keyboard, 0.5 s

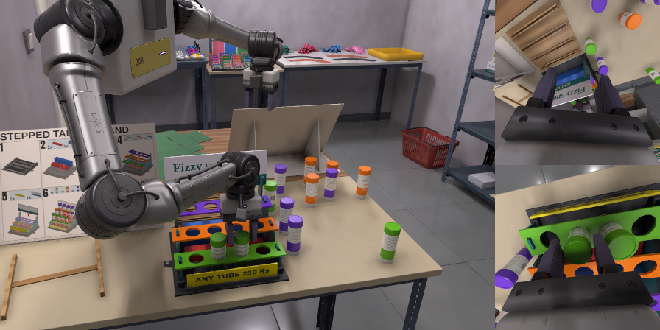R -5 580 832, 4 99 -17, -98 0 -22, 46. L 45 349 1178, 0 100 0, 91 0 -41, 60. Base. Camera 695, 1 42 91, 100 -2 0

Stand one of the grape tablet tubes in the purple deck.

R> a21 r79 s39 i2 q8 j1 z14 L> d32 f59 s69 k3 e24 j2
